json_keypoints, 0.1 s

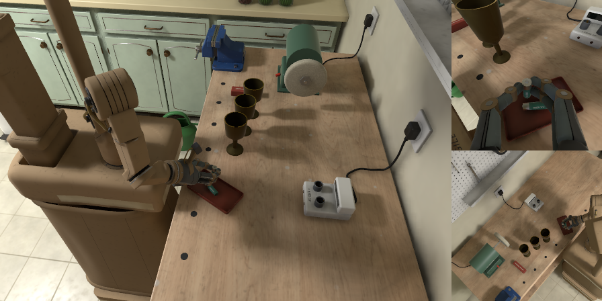R 313 -8 68, 62 56 -55, 67 -74 0, 9, tips 0 -12 122, 10 12 123, -10 11 123. Camera 417 -539 740, -9 67 -74, 99 13 0
{"arm": {"points": [237.9, -75.5, 133.7, 303.0, 2.6, 68.3, 322.3, -18.9, 68.3], "thumb": [0.0, -12.0, 121.9], "index": [9.7, 11.9, 123.0], "middle": [-9.7, 10.9, 123.4]}}

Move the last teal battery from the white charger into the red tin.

{"arm": {"points": [256.6, -85.5, 132.9, 324.6, -10.7, 67.5, 338.0, -25.6, 67.5], "thumb": [0.0, -6.7, 119.9], "index": [9.7, 8.6, 121.8], "middle": [-9.7, 5.5, 121.5]}}
